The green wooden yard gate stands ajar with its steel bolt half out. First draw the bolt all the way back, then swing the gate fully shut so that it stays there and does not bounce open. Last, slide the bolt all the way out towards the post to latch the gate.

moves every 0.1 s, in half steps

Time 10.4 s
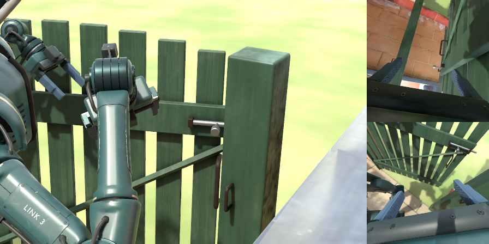C521 R475608523501564576590466527110e476628430 L433630634572565476532500595110e338643627

hold
R500496500 L500496500
R500484500e500484500 L500484500e500484500
R500470500e498468500 L500468500e500468498
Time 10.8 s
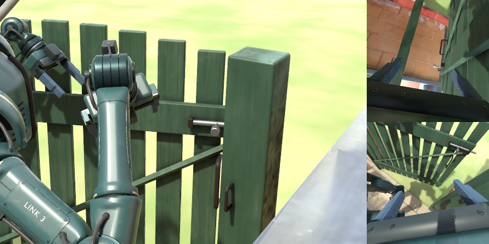C521 R475606523501564576590466527110e476626430 L433628634572565476532500595110e339641627

R500456500e500456500 L500456500e500456500
R500446500e506450504 L500448500e502452506
R500446500e506450504 L500448500e502452506
R500452500e502454502 L500452500e502454504
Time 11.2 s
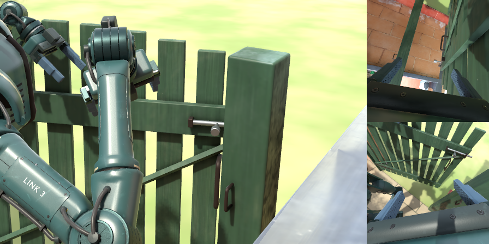C521 R475595523502564576590466527110e477616430 L433617634572565476532500595110e339632628

R500458500e500458500 L500456500e500458500
R500458500e500458500 L500458500e500458500
R500460500e500458500 L500460500e500460500
R500460500e500460500 L500460500e500460498
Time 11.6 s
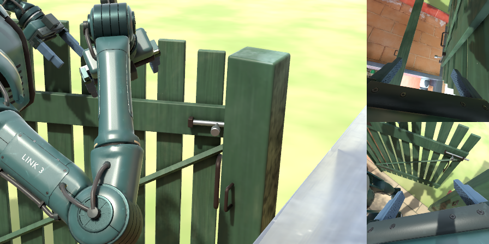C521 R475586523502565576590466527110e477607430 L433608634572565476532500595110e339622628

R500462500e498460498 L500462500e500460498
R500466500e496464496 L500466500e498462494
R500478500e492474494 L500478500e496470490
hold
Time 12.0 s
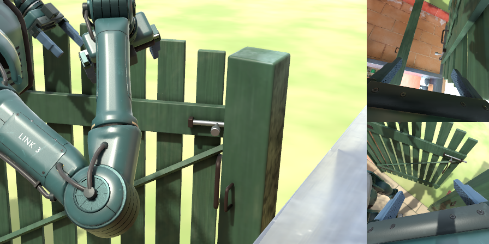C521 R475580523501564576590466527110e476600430 L433602634572565476532500595110e339615627

hold
hold
hold
hold
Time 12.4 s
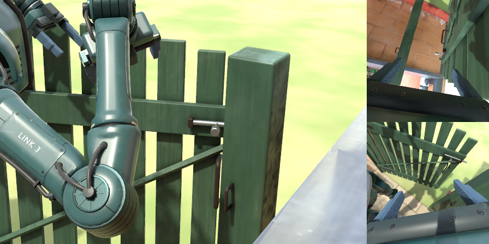C521 R475580523501564576590466527110e476600430 L433602634572565476532500595110e338614627

R498490490 L508510494504502498460
R495480478 L520524489508506494460
R493472470 L531542483514510491460
R491468466 L543556476520514489460
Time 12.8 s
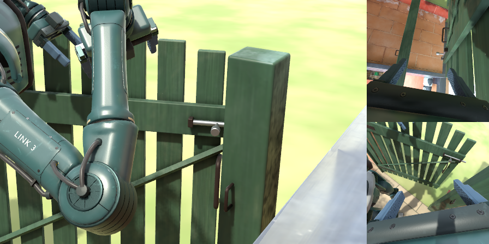C521 R473575518502564576590466527110e475597427 L438609632574563477537492593087e339617624

R491464462 L559568472528516489500
R490460458 L571574469532518491500
R490462458 L577572471532520495500
R491462460 L583570473534522499500
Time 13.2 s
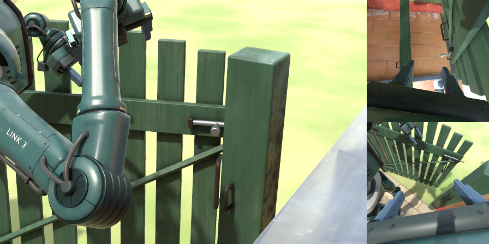C521 R471568509502565576590466527110e473593423 L453624625574564480548470582061e342619626

R491464462 L585562475534520503500
R491466464 L587556477532520507500
R493472470 L583546481530520511500
R495478476 L578538487530518513500e608484560
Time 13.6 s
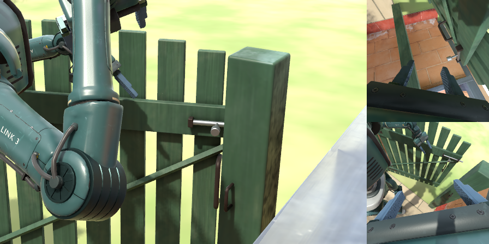C521 R470561502502565576590466527110e472588420 L471636621567573486562456565061e359615641

R497486486 L576530491529518515500e617512528
L576526491529518517500e622526507
L578520491529520519500e626522495
L576516495529520521500e624514489
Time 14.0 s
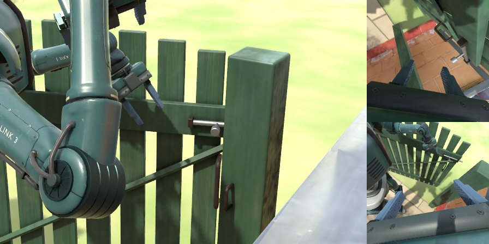C521 R470560501502565576590466527110e471587419 L487641619555583494576453546061e385619644

L574510495527520521500e619506484
L570508495527518521500e613498478
L568504497527518521500e607488474
L566502498527520521500e601480472
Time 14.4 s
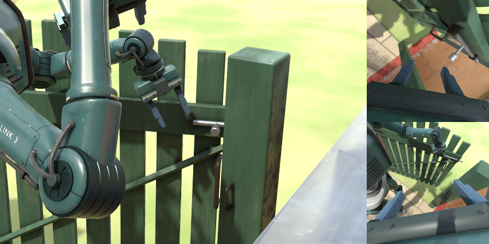C521 R470560501502565576590466527110e471587419 L502643619541591505588460526061e410618640

L564500498525520521500e595476470
L562500500525520521500e591470467
L558500502527520521500e583466465
L554500502527520521500e577458465
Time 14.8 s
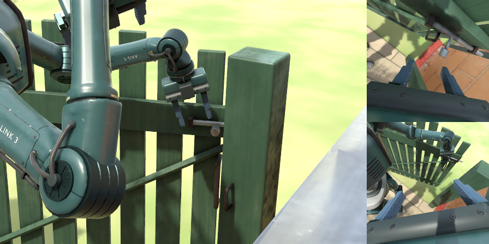C521 R470560501502565576590466527110e471587419 L514643619527595517596472505061e429612633

L550500504529518521500e571452467
L546500506527518519500e563446472
L538498507525516517500e551452472
L528498507519514513500
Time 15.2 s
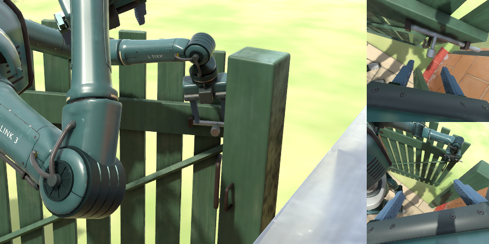C521 R470560501502565576590466527110e471587419 L523643621516593532599487489061e443601626

L518500503514510509500
L510500502510506506500
L506498502
L502500502502502500500
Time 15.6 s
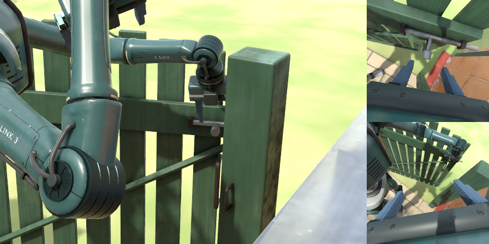C521 R470560501502565576590466527110e471587419 L526643621514592537598491485061e447599622

hold
hold
Le500494504
L500500498e502480510
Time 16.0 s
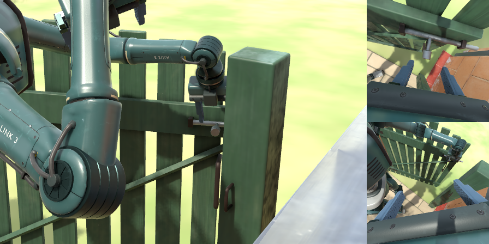C521 R470560501502565576590466527110e471587419 L526643621514592538598491484061e447598623

Le503466516
Le507456516
L500500500e505456514
Le504454512
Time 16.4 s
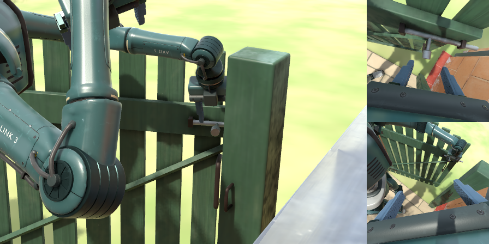C521 R470560501502565576590466527110e471587419 L526643621514592538598491484061e448590626

L498502498e508454508
Le506452506
Le508450502
L500500500e508452498
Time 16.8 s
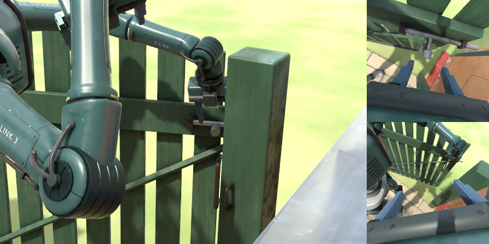C521 R470560501502565576590466527110e471587419 L526643621515592538598491484061e449580627

L500500500500500502500e510456492
L500500500e510454490
Re500498500 L498502498e510456488
Le507454486
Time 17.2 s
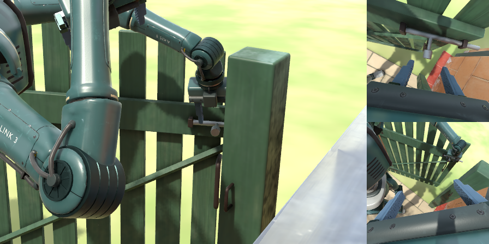C521 R470560501502565576590466527110e471587419 L525643621514592538598491485061e451570625

L498500500e509456482
Le506472488
hold
hold
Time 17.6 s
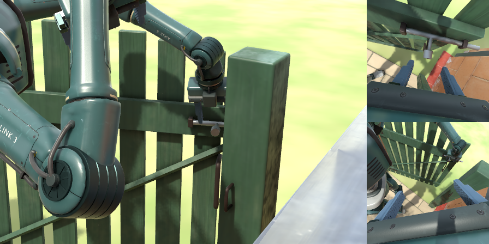C521 R470560501502565576590466527110e471587419 L525643621514592537598491484061e452564622

hold
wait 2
Le504488492
Le507476484
L500500500e507470480
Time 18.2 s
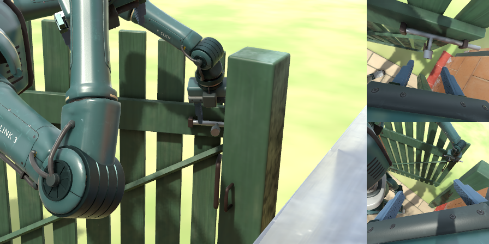C521 R470560501502565576590466527110e471587419 L525643621514592537598491484061e453562621

Le505478484
hold
hold
hold
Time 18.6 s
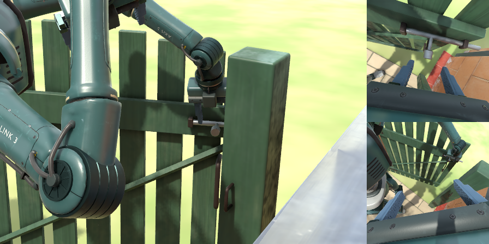C521 R470560501502565576590466527110e471587419 L526643621514592537598491484061e453559619

L502514512500500502490
L505530524e502536508
L507546532502500502500e497556514
L509550534e498560510
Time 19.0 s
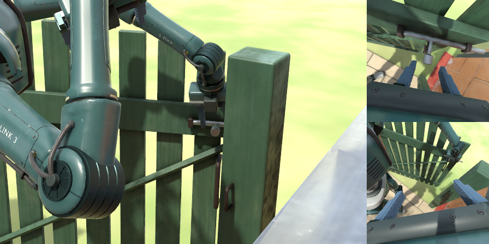C521 R470560501502565576590466527110e471587419 L526648625513592538598492484051e454566620

L507548532e502554502
L507540526502500500488e502546498
L505534518e498536498
L504524510
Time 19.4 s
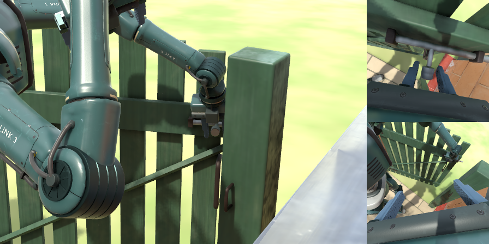C521 R470560501502565576590466527110e471587419 L528657631512591539599493484039e454576620

L502512506
L500504502
hold
L500500500500500500462
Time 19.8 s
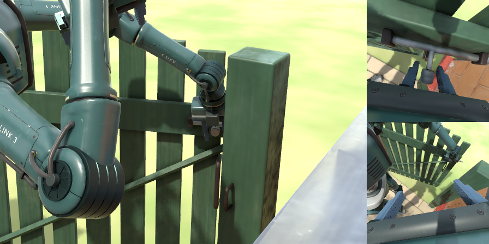C521 R470560501502565576590466527110e471587419 L528659632513591539599493484039e454577620

hold
hold
hold
hold
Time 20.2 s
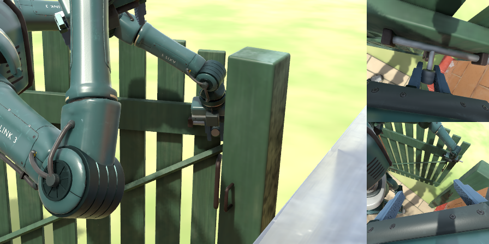C521 R470560501502565576590466527110e471587419 L528659632513591539599493485024e454577620

hold
L492500500
L482500503
L472500505
L468498507
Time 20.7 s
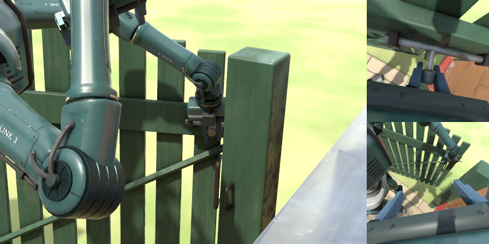C521 R470560501502565576590466527110e471587419 L525659632513591539599493485024e452576623

L472498505
L478498505
L484498503
L490498502
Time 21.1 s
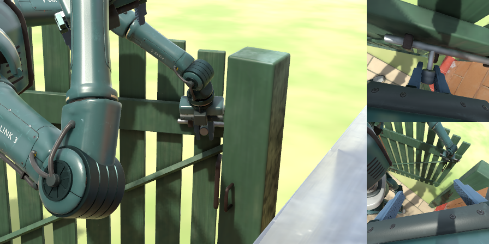C521 R470560501502565576590466527110e471587419 L520659633513591539599493485024e449573627

hold
hold
L490498490
L487498476500504500500
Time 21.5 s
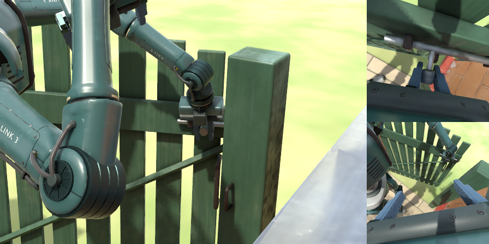C521 R470560501502565576590466527110e471587419 L520659632513591539598493484024e449573627

L480498459500506500500
L476498443500508502500
L469498425500510502500
L465498413500512502500
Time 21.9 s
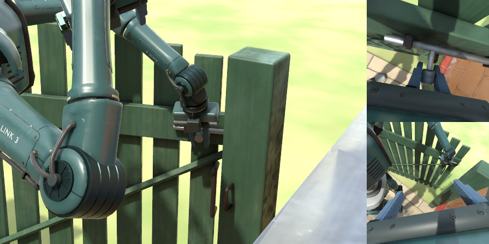C521 R470560501501565576590466527110e471587419 L516659618516591539597492479024e450571626

L460498405500512502500
L458498405500512502500
L457498408500512502500e515486473
L455498408500512502500e517488469
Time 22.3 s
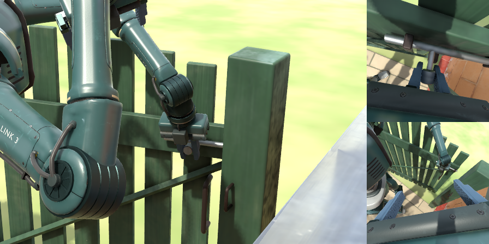C521 R470560501502565576590466527110e471587419 L510660598519591537595492471024e453569621

L453498408500514502500e517490467
L451498410500514502500
L449498410500514502500
L449498412500514502500
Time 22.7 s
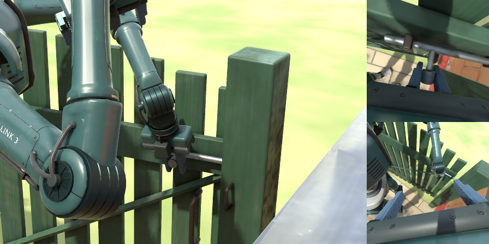C521 R470560501502565576590466527110e471587419 L501660579522591536593492464024e457568613

L445496412500514502500
L445496414500514502500
L449496424500512502500
L451496432500512502500
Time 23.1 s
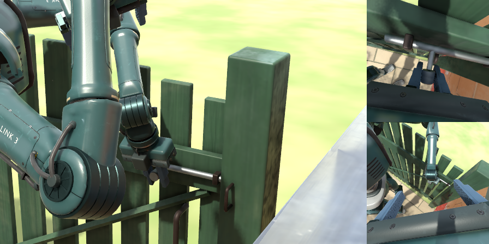C521 R470560501502565576590466527110e471587419 L492660561524591534590492457024e461569603

L458496444500510502500
L462496453500508502500
L469496463500508502500
L475496473
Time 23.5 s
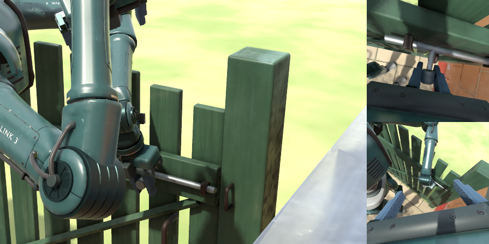C521 R470560501502565576590466527110e471587419 L486660551525591533588493453024e462570596

L481496483
L486496491500504500500
hold
hold
hold
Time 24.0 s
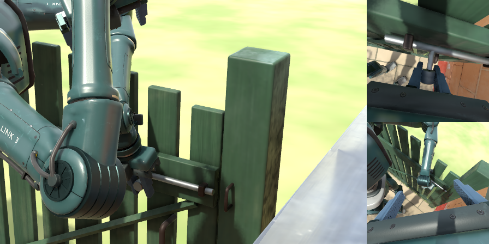C521 R470560501502565576590466527110e471587419 L485660550526591533588492452024e462570595

L494496488
L499496484
L511498480
R500500496502500500500 L525498473
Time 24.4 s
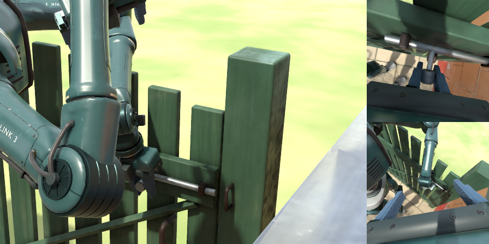C521 R470560501502565576590466527110e471587419 L487660549526591533588493452024e463570594

L533498469
L535498467
L533498469
L529498471
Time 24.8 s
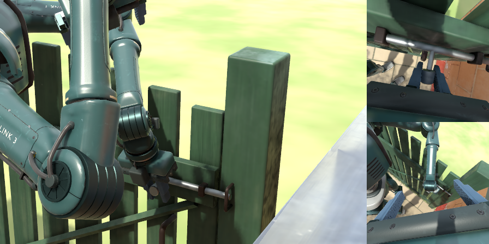C521 R470560501502564577590466527110e471588419 L495660545525591533588493452024e463572589

L525498475
L519498477
L511498482
L505498486
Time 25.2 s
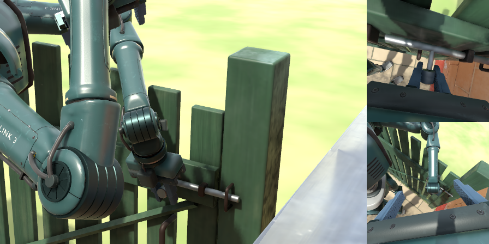C521 R470560501502564577590466527110e471588419 L498660543525591533588493452024e463573586

hold
hold
L502498492498504500540
L500498496498504500540
L500498498500502500540
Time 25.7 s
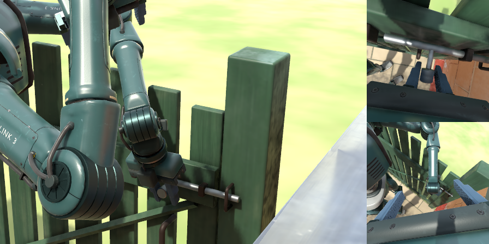C521 R470560501502564577590466527110e471588419 L498659543525591532587493451034e463573587

L498496500500502500540
L496488496500500500537
L496478490500500500500
R500500500 L491462480
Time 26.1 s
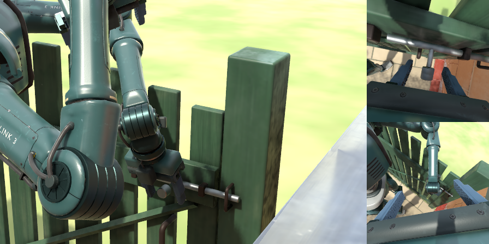C521 R470560501502564577590466527110e471588419 L498657542526591532587493451070e463572586

L485444475
L481432471
L481426467
L483428467
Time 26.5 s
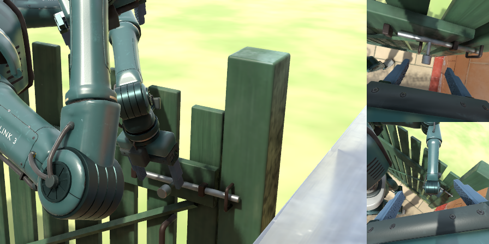C521 R470560501502564577590466527110e471588419 L494643536526591532587493451080e463564584

L483434471
L485446477
L489462482
L496480490
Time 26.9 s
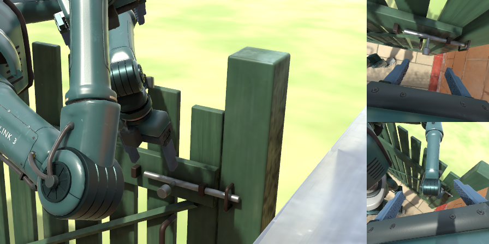C521 R470560501502564577590466527110e471588419 L491632530526591532587493451080e462558582

hold
hold
hold
hold
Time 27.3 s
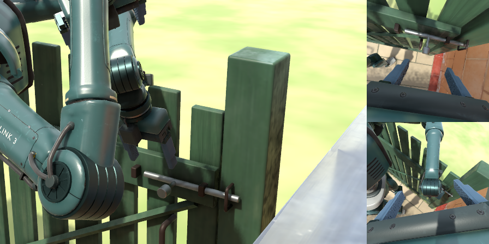C521 R470560501502564577590466527110e471588419 L491631530525591532587493451080e462558581

hold
hold
hold
hold
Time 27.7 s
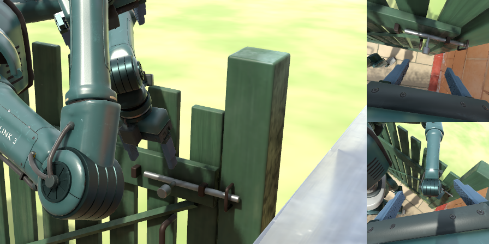C521 R470560501502564577590466527110e471588419 L491631530525591532587493451080e462558581

done
